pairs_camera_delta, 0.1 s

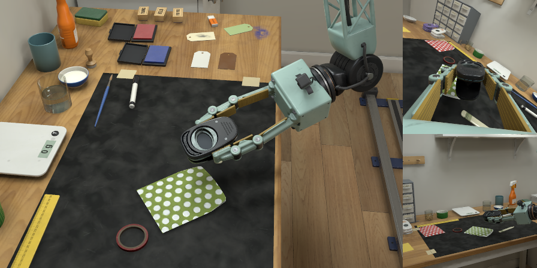R 29 7 993, -89 44 -8, -43 -79 45, 69. Camera 779, -1 -75 -66

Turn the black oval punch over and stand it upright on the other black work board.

position x=-8 y=-19 z=+8 rotation rx=+13.8 ry=-9.0 rz=+0.9 grip=-12
